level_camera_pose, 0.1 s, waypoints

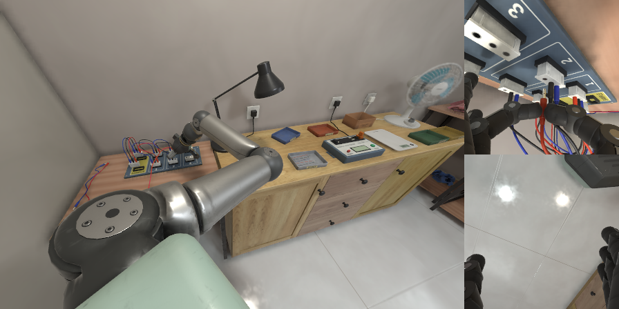R 480 557 -187, 0 100 0, -71 0 71, 126, tips 0 -75 145, 23 74 147, 0 74 147, -23 74 147. L -294 484 622, -59 74 32, -46 2 -89, 1, tips 0 12 129, 23 -77 146, 0 -7 132, -23 -77 145. Base. Head 45 38. Camera 551, 0 62 79, 100 0 0
R620639203500600500429500571126t500500500i500500500m500500500r500500500 L426621405441574532454502411001t500500500i500500500m500500500r500500500 B500500500 E500500

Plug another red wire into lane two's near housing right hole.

L426624406441574532454502411000t500493495m500513491 E499500
